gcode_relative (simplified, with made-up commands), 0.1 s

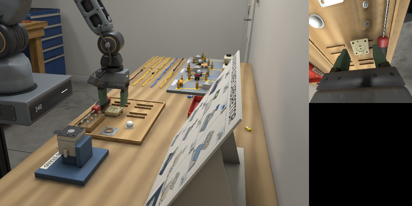R 402 33 877, 0 0 -100, -100 6 0, 61. Base. Camera 707 -832 1221, -18 92 -36, 98 20 1

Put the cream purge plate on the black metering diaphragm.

G4 P0
